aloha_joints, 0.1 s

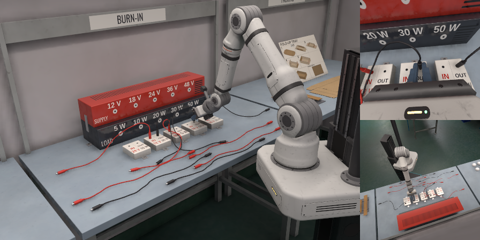R joints 64 38 124 -10 -34 4, 340 -525 59, 42 -65 -64, -84 -55 0, 10. Torso joints 484. Base. Camera 547 1020 708, -8 -92 -39, -99 10 -4
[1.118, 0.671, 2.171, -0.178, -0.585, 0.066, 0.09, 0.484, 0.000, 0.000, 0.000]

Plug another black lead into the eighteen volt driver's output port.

[1.118, 0.692, 2.168, -0.172, -0.600, 0.060, 0.00, 0.484, 0.000, 0.000, 0.000]
